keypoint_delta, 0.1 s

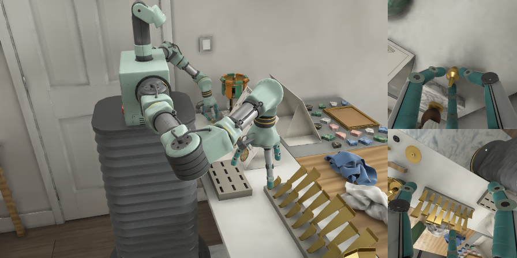R 186 597 829, 0 100 0, -16 0 99, 142, tips 0 -82 147, 71 41 147, -71 41 147. L 91 936 1814, 22 97 -7, -93 23 28, 32, tips 0 23 147, 21 -12 147, -21 -12 146. Base. Camera 969, -1 49 87, 100 3 0

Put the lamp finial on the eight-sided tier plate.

R499500500501500499501500499i500500500 L501505500507498498491502503t500495500i496503500m504502500 B500500500
